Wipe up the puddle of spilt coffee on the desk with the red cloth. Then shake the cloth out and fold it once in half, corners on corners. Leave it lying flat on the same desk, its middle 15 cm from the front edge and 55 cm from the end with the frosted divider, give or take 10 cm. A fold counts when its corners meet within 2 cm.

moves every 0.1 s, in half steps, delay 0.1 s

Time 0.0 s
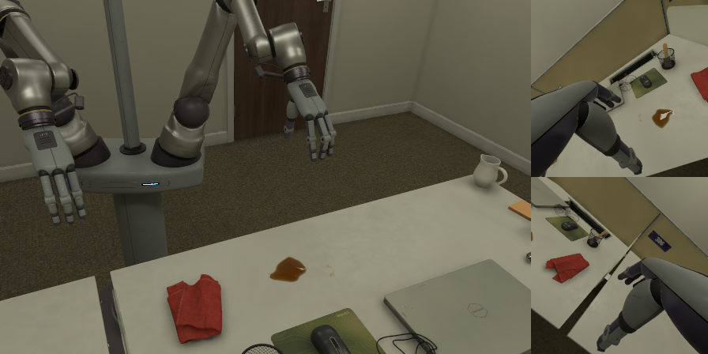C531 R399628429500600500553500415106t516488636i528615637m506616638r482616634 L521620483500600501447499585106t517512636i528385637m506384638r482384634

hold
Lm500501500
Lm500519500r501510502
Lm500542495r504541499
Lm500564476r506569479
Li500501500m500558461r505567459
Lr503540464
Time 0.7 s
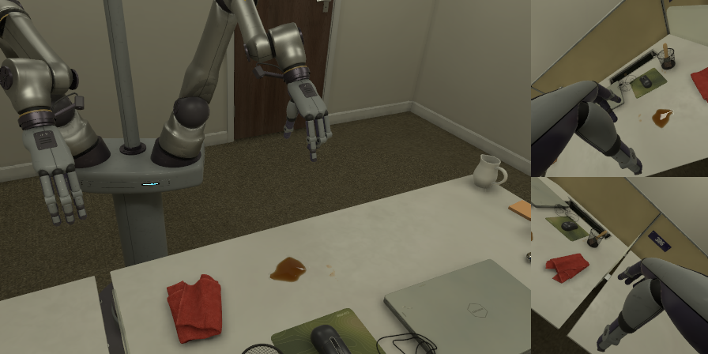C531 R399628429500600500553500415106t516488636i528615637m506616638r482616634 L521620483500600501447499585083t516512636i528385637m506441625r487441625

hold
Lr500505490
Lr500503491
Rm500498500
Rm500480500r501490502
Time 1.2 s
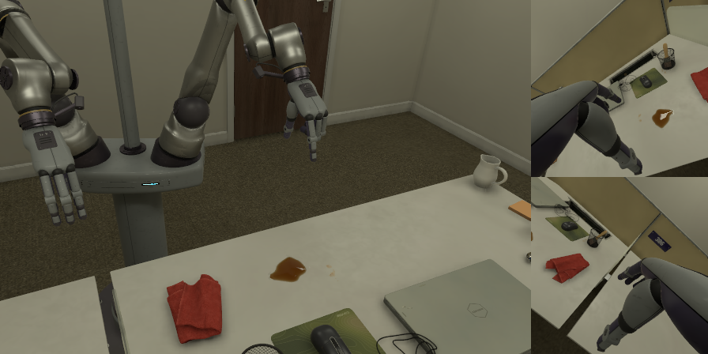C531 R399628429500600500553500415106t516488636i528615637m505615638r482616634 L521620483500600501447499585071t517512636i528386637m506463599r489469589

Rm500458495r504459498
Rm500437476r506431479
Rm500443461r505433459
Rr503461465
Rr501484475
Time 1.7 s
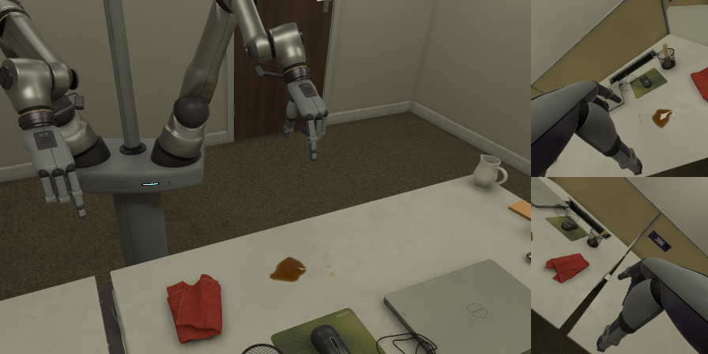C531 R399628429500600500553500415075t516488636i528615637m505543609r489540607 L521620483500600501447499585071t517512636i528386637m505463599r489469588

Rm500496495r500495488
Ri500499500r500497492 Li500501500
Rt500506501i499494501 L491508491500504502500t500494501i499509501
Rt500511501i499489501 L479522473501510504500t500489501i499515501
Rt500512501i499486501 L464538455503516505500t500488501i499514501
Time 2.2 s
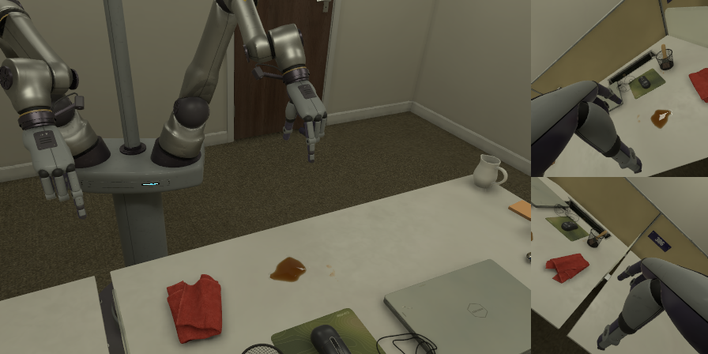C531 R399628429500600500553500415066t517491637i528611638m506536599r489531588 L520621481499600501449499586065t517509637i528392638m505463599r489469588

Rt500512500i499489500 L451550441505522507500t500488500i499512500
Rt500511500i499490500 L445558432505526509500t500488500i499511500
Rt500511500i499490500 L445558430503526508500t500489500i499510500
Rt500512500i499490500 L445558432501526508500t500488500i499511500
Rt500511500i499490500 L445558432501526510500t500490500i499511500
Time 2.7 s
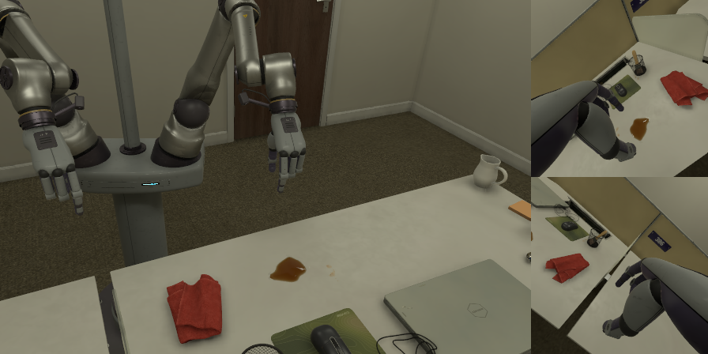C531 R399628429500600500553500415035t517512637i526590639m506536599r489531588 L504637463492600506472492596033t517488637i526413639m506463599r489469588

Rt500510500i499489500 L443558432499526510500t500490500i500506500
Rt500509500i499487500 L443558432497526508500t500498500i500505499m500501499
Rt500508500i499488500 L443558432497526508500t501486498i499517496m500502496r500501496
Rt500509500 L443558430497524508500t500498500i500501500m500501500r500501500
Rt500504499i499493498m500500499 L445558432495522507500t500494499i500504499m500499500r500501500
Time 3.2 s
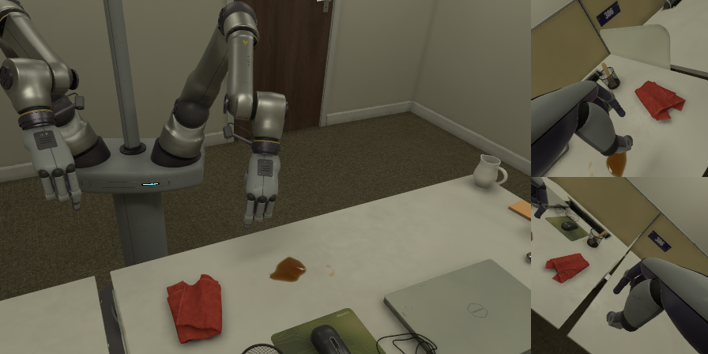C531 R399628429500600500553500415014t517525637i524574639m506536599r489531588 L490651446487599508494491599012t517475636i524429637m506465597r489470586

Rt501515496i499483494m500499496r500499496 L445560432495524507500t499503501i501492502m500499502r500499502
Rt500499500i500499500m500501500r500500501 L446558434495522507500r500499501
Rt500506499i499496499m500500499r500500498 L450554439495520505500
Rt499496502i501510503m500501502r500500502 L451550443493518505500i500498500
Rr500500501 L453548445493516505500
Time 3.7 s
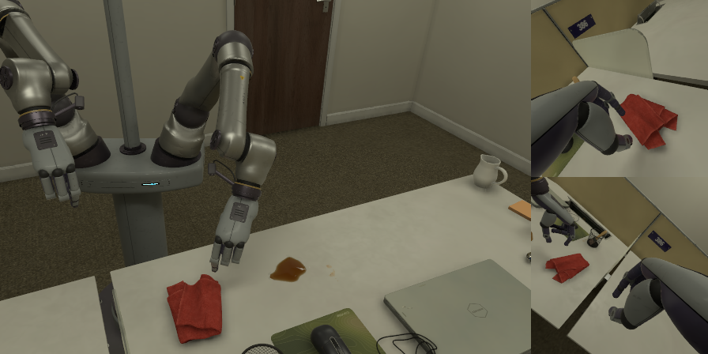C531 R399628429500600500553500415001t517534636i524566637m505536597r489530587 L473668426482598507517496598018t516477637i525421638m505464599r489469588

L462542454493514505500
Ri500502500 L471534464495512503500
L483520477498508502500
L491508491
hold
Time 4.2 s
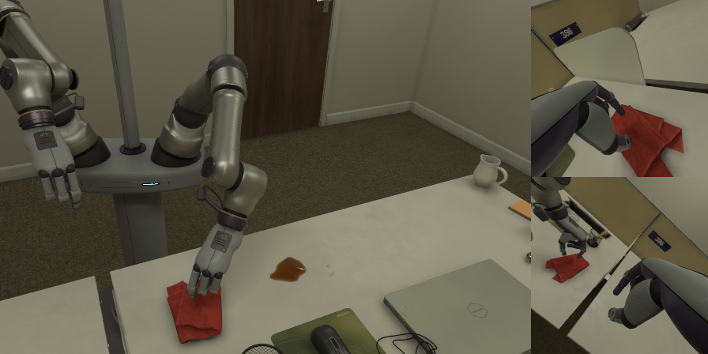C531 R399628429500600500553500415008t516530637i524572638m505537598r489530588 L466676418480598506526500596018t516477637i525421638m506464599r489469588

hold
L500502500
L498520498
L496540497
L496542497
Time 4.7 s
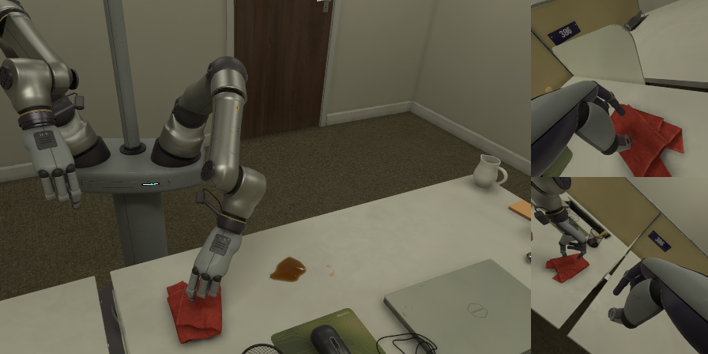C531 R399628429500600500553500415008t516530637i524572638m506537598r489530588 L466679418480598506526500597018t516477637i525421638m505464599r489469588

L498536500
L500532498
L498528500
L498516500
hold
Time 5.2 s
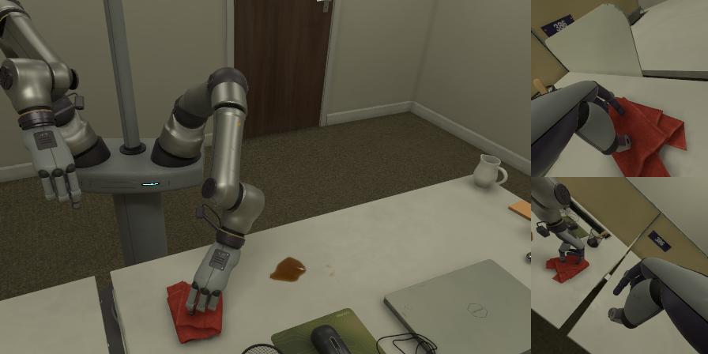C531 R399628429500600500553500415008t516530637i524572638m505537598r489530588 L465688418480598506526500597018t516477637i525421638m506464599r489469588

hold
hold
L500504500t500500499
L500508500
hold
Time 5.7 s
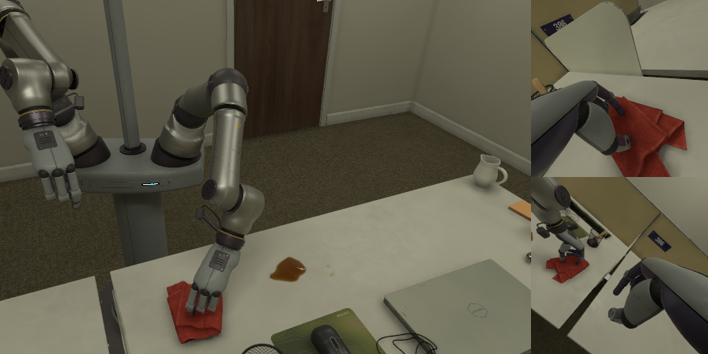C531 R399628429500600500553500415008t516530637i524572638m505537598r489530588 L465689417480598506526500597018t516477637i525421638m505464599r489469588

hold
Lt500499500
hold
Li500501500
L500506500
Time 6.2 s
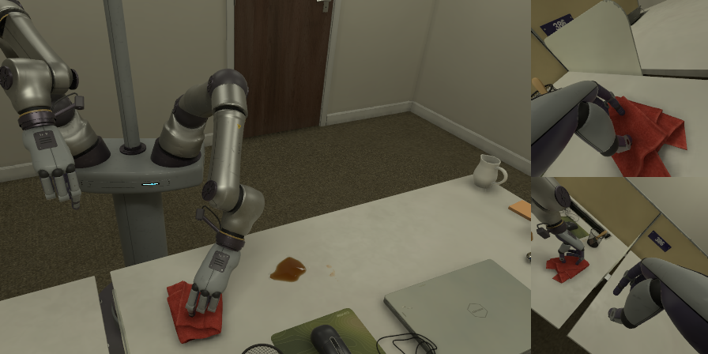C531 R399628429500600500553500415008t516530637i524572638m505537598r489530588 L465689417480598506526500597018t516477636i525421638m506464599r489469588

L500510500
Lt501499501
hold
hold
Lt500499500
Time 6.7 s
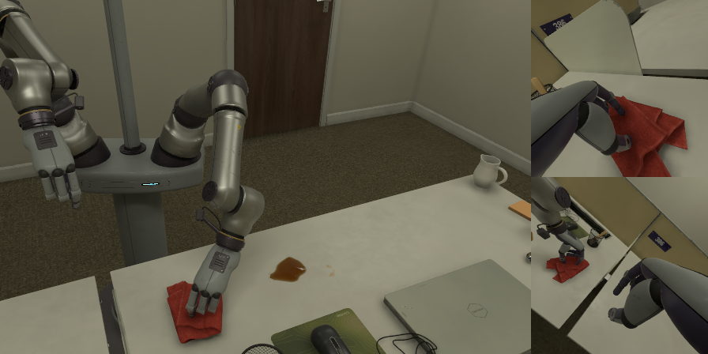C531 R399628429500600500553500415008t516530637i524572638m506537598r489530588 L465689417480598505526500597018t517477637i525421638m506464599r489469588

L502508502
L511506508
L522506515
L544506530
L565506545
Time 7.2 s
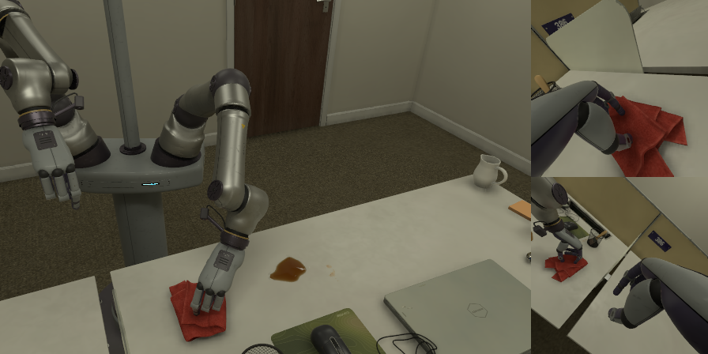C531 R399628429500600500553500415008t516530637i524572638m505537598r489530588 L469689419480598505526500597016t518475637i525421638m506464599r489469588

L574506552500500500500t498502500
L574506552
L575506555t497503500
L573506554
L575506555t497503500
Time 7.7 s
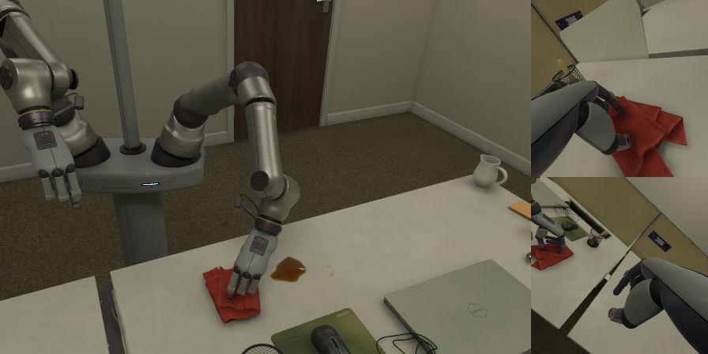C531 R399628429500600500553500415008t516530637i524572638m505537598r489530588 L488689433480598505526501597016t517475637i525421638m505464599r489469588

L576506553
L576506553
L574506552t498503501
L572506552
L570506550
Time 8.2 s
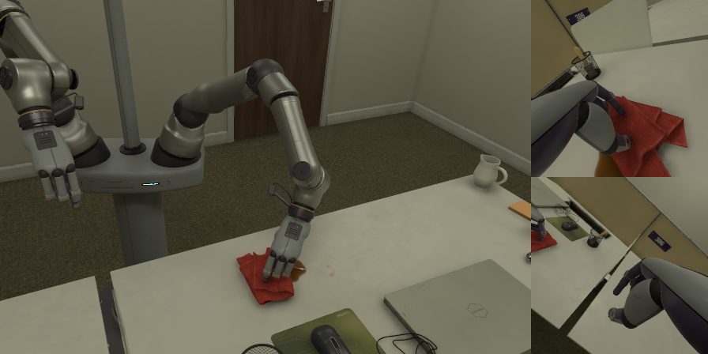C531 R399628429500600500553500415008t516530637i524572638m505537598r489530588 L508689446480598505526501597017t516476637i525421638m506464599r489469588

L568506550
L567506545t498504500
L568506537
L566506523
L541506497t498504500
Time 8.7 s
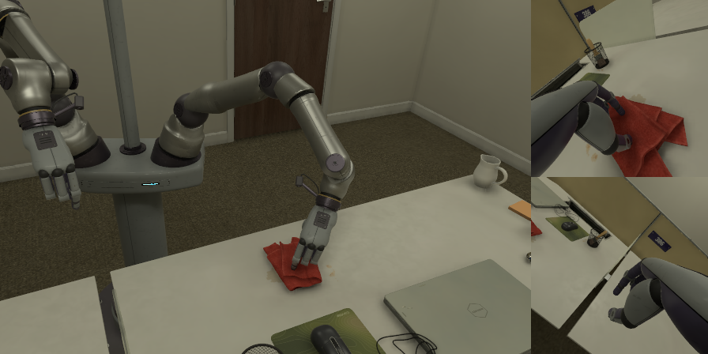C531 R399628429500600500553500415008t516530637i524572638m505537598r489530588 L526689457479598505526500597018t517477637i525421638m505464599r489469588

L508506473
L475506460
L447506459t497498500i500498500
L432506463t499496499i500496500
L427506470t501495499
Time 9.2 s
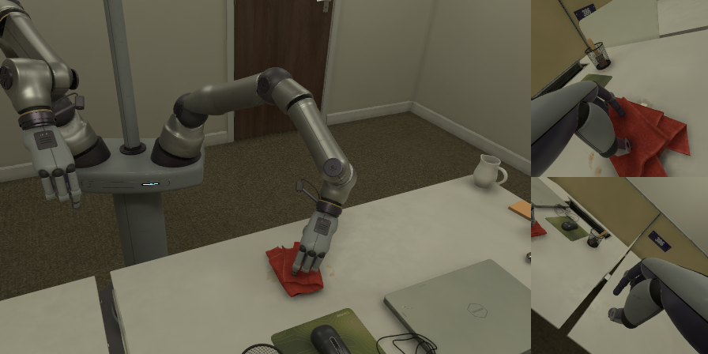C531 R399628429500600500553500415008t516530637i524572638m505537598r489530588 L522689449480598506526500597022t513482637i525424638m505464599r489469588

L426506482t503496500i500498501
L434506497t504492499i500506499m500501498r500501498
L469506522t504485498i499514497m500502495r500502495
L508506542t504481496i499518495m500502495
L540504548t502490499i499511498m500502495r500501495
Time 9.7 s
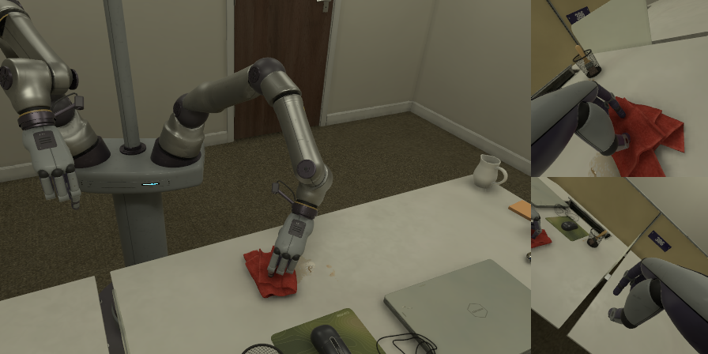C531 R399628429500600500553500415008t516530637i524572638m506537598r489530588 L510689450480598505526500597000t517466634i524433636m506465594r489471584

L557504544t501499501i500503500m500502495r500501495
L568504537t500502502i500500501m500502495r500501495
L571504528t500503501m500502495r500501495
L565504515i500501501m500501495r500501495
L549504499i500501501m500500497r500500497
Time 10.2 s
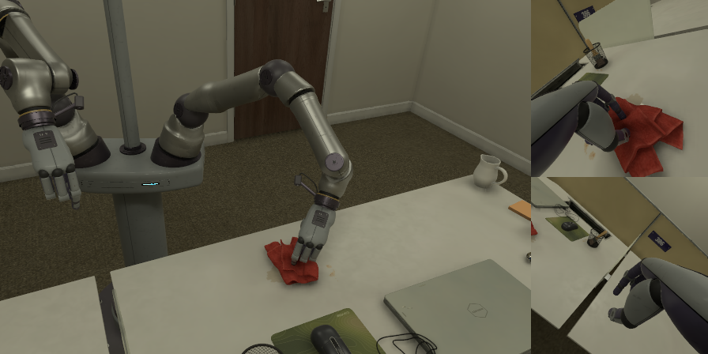C531 R399628429500600500553500415008t516530637i524572638m506537598r489530588 L525689458479598505526501597000t518466635i524433637m505468588r489472577

L507504481t499502501m500499501r500499501
L464506469m500498504r500499504
L438504463m500498505r500499505
L432506463t500498500m500498505r500499505
L438506463498508498500i500498501m500499504r500499504
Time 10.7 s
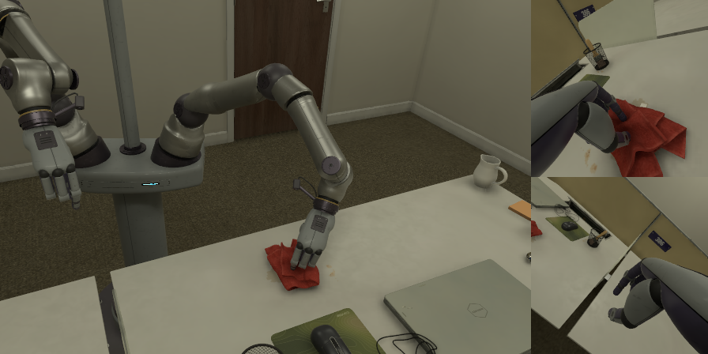C531 R399628429500600500553500415008t516530637i524572638m506537598r489530588 L520689452480598505526500597003t516471637i524435637m505466590r489471580

L448506467496516497500m500499504r500499504
L456506470495526495500
L463506473493532495500m500499502r500500502
L467506473491536495500
L469506474491536493500m500500501r500500501
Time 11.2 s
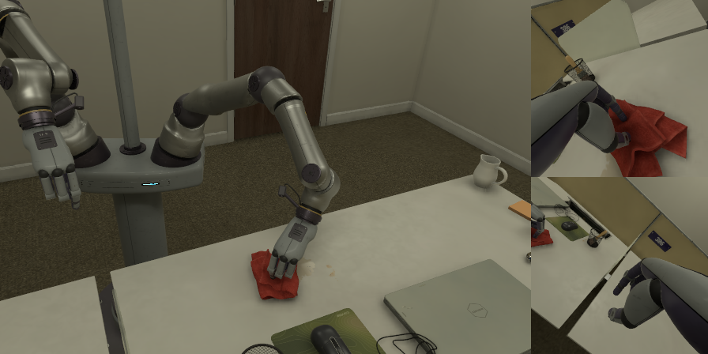C531 R399628429500600500553500415008t516530637i524572638m506537598r489530588 L509689444485599505545503589005t516472637i524435637m506465595r489470585

L468506471491536493500m500500501
L469506474491538495500r500500501
L471508474491538495500m500500501
L471508474491536493500
L469508474491536493500
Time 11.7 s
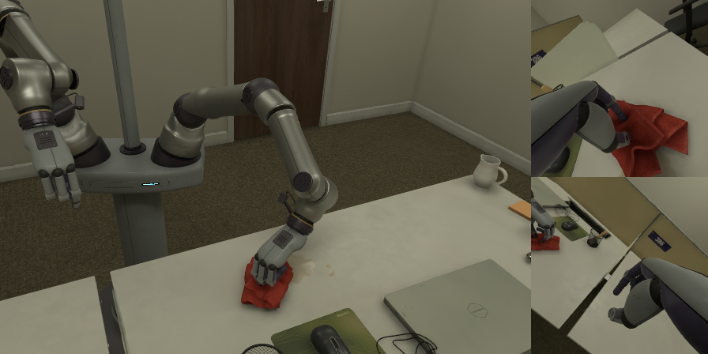C531 R399628429500600500553500415008t516530637i524572638m505537598r489530588 L501689436494600500575505566005t517472637i524435638m506465596r489470586

L469506474491536493500
L469508474491536495500
L470508472491538495500
L471506474493538493500
L469508474493538493500
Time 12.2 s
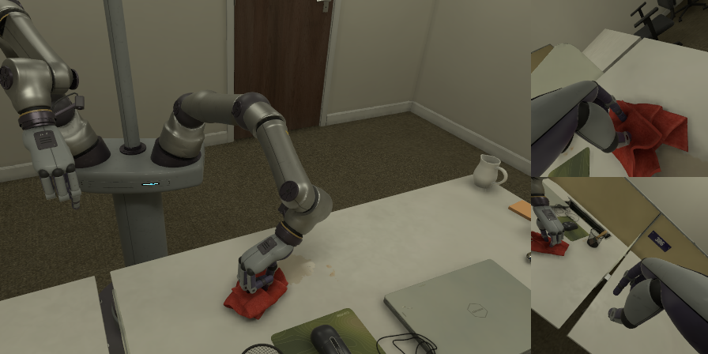C531 R399628429500600500553500415008t516530637i524572638m505537598r489530588 L494689429499600493593503536005t517471637i524436637m506465596r489470586

L471508474491536493500
L473506474491534493500
L478494481495528495500
L484482488496518497500
L493474493
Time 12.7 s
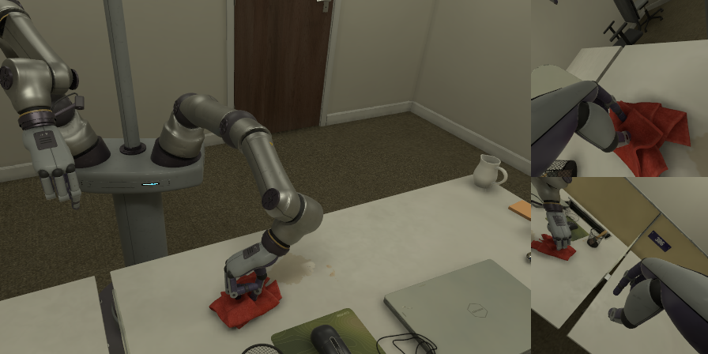C531 R399628429500600500553500415008t516530637i524572638m505537598r489530588 L489687423501599487599500510003t517469637i524434638m505465596r489470586

L498474498498504500500t500498500
L500484500500502500500
Lt500503500i501492500m500499502r500499502
Lt500509500i501487500
Lr500499502
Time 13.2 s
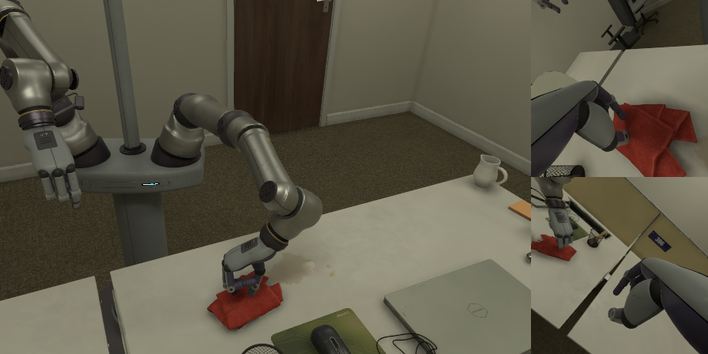C531 R399628429500600500553500415008t516530637i524572638m506537598r489530588 L488683423501599486600500509006t517470637i524429638m505464597r489470587

hold
Li500499500
L500496500
L500486500
L502478500500496500500
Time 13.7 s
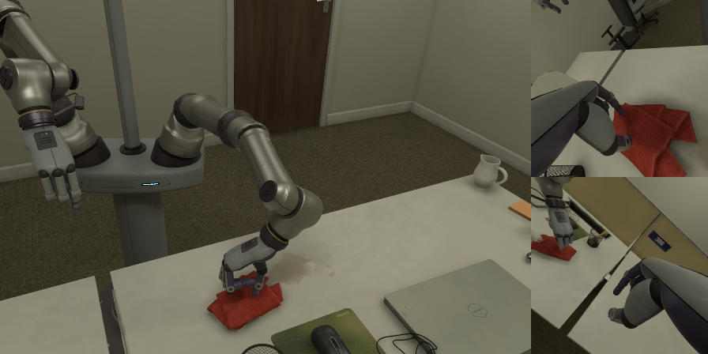C531 R399628429500600500553500415008t516530637i524572638m505537598r489530588 L488682423501599486600500509018t517477637i525421638m505464598r489469588

L510478503502486502500
L517486508503478505500
L523494511507470507500
L525498511507466507500
L525500511507466507500
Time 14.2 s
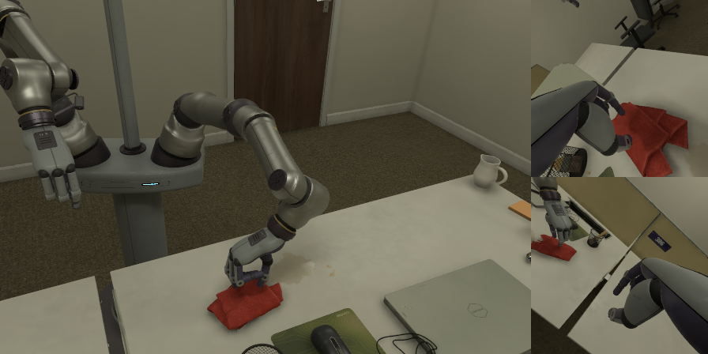C531 R399628429500600500553500415008t516530637i524572638m505537598r489530588 L493679425500600491595503531018t517477637i525421638m505464598r489469588

L527500512507464507500
L525500509505464507500
L527500512505466507500
L527500512507466507500
L527500512507466507500
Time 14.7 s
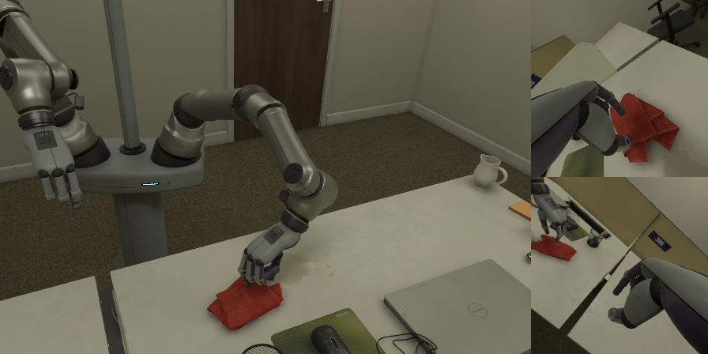C531 R399628429500600500553500415008t516530637i524572638m505537598r489530588 L499679428496600496581506558018t517477637i525421638m505464598r489469588

L525500511505464507500
L525500511505464507500
L527500512507466507500
L527500512507466507500
L527500512505466507500
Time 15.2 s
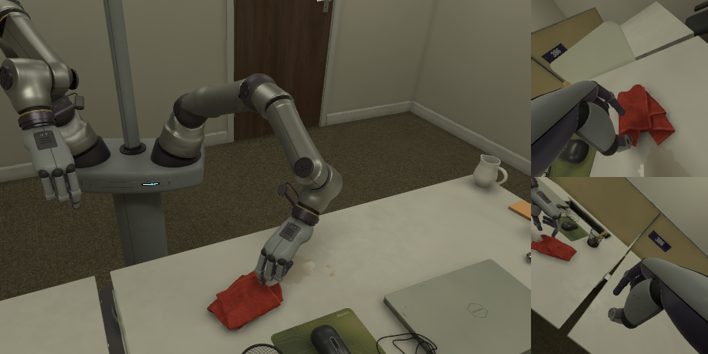C531 R399628429500600500553500415008t516530637i524572638m505537598r489530588 L507679432489599500554506584018t517477637i525421638m506464598r489469588

L527500512505466507500
L525500511507466507500
L525500511507466507500
L527502512507466507500
L527500512507466505500
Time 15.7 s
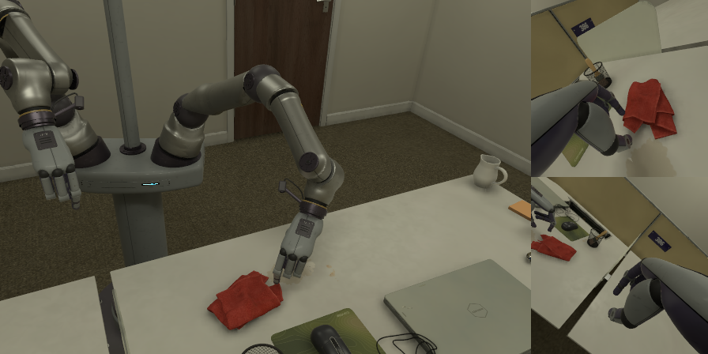C531 R399628429500600500553500415008t516530637i524572638m506537598r489530588 L513679435483598502527503596018t517477637i525421638m505464598r489469588

L519500511505472505500
L513500508504482503500
L508502503502492500500
L502500500500498500500
hold
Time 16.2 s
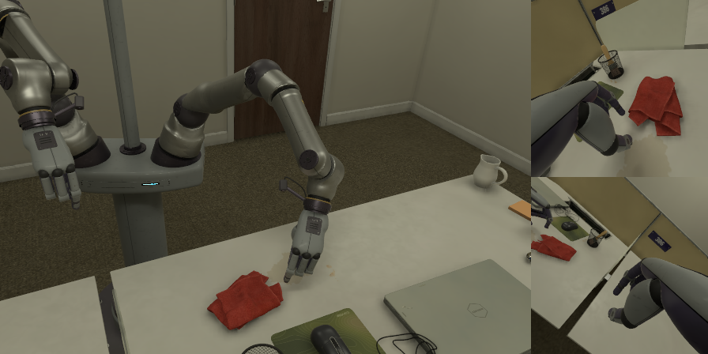C531 R399628429500600500553500415008t516530637i524572638m506537598r489530588 L517679437479598502509500600018t517477637i525421638m505464598r489469588

hold
L483510504498492500500
L470520510494482499500
L470528510494482499500
L479536505496488499500
